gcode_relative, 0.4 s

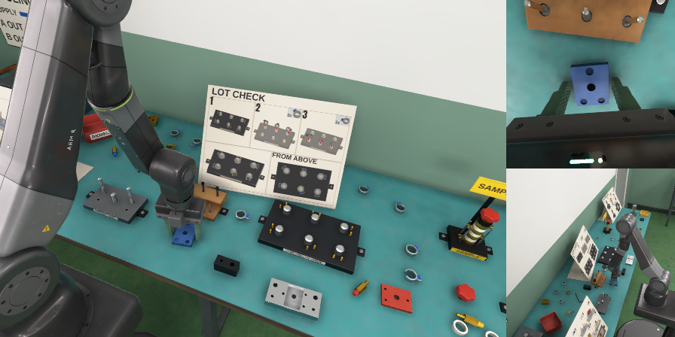R 378 -103 15, 0 0 -100, 21 -98 0, 63. Base. Camera -40 -415 716, 70 23 -68, 36 -93 5

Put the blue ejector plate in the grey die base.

G91 G1 X0.0 Y-0.4 Z5.9 A0.0 B0.1 C0.0 S41.9
